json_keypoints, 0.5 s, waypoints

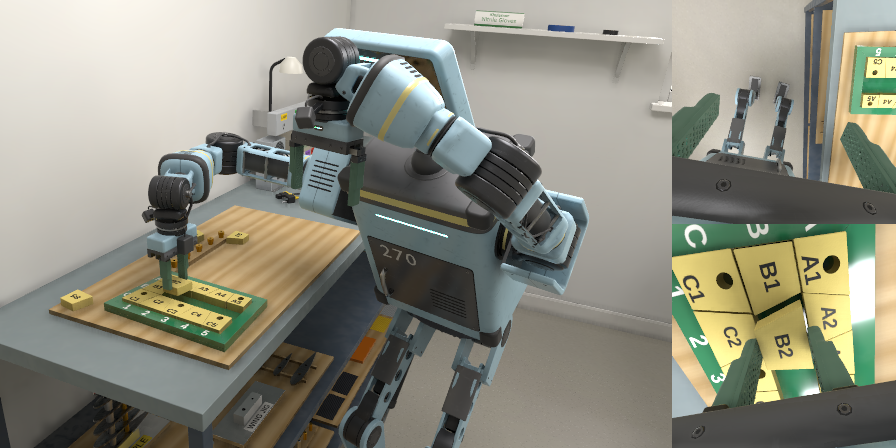R 437 -437 914, -1 0 -100, -98 -21 1, 42. L 430 -35 1225, 1 0 -100, 0 -100 0, 110. Base. Camera 1133 492 1513, -76 -54 -37, -60 80 6
{"right": {"points": [438.0, -437.4, 1034.3, 467.4, -430.9, 914.1, 406.7, -443.6, 914.6]}, "left": {"points": [429.7, -34.8, 1345.4, 430.3, -99.6, 1225.3, 430.5, 30.4, 1225.5]}, "base": [0.0, 0.0, 0.000]}

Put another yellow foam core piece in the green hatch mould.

{"right": {"points": [438.0, -437.3, 1018.3, 466.7, -431.1, 898.1, 407.4, -443.4, 898.6]}, "left": {"points": [430.6, -34.8, 1345.2, 430.6, -99.9, 1225.2, 430.7, 30.1, 1225.2]}, "base": [0.0, 0.2, 0.000]}
